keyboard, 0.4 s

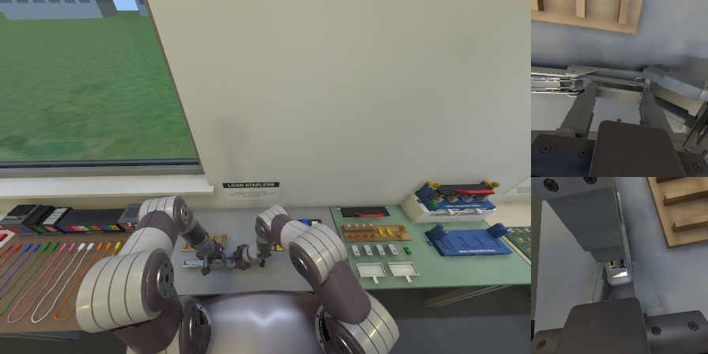R -168 876 310, -73 68 -1, -2 -1 100, 33. L -219 836 307, 13 99 1, 99 -13 0, 56. Base. Camera 895, 0 70 71, 100 0 0

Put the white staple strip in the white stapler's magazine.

R> x33 L> f6 k7 e1 l1 x3
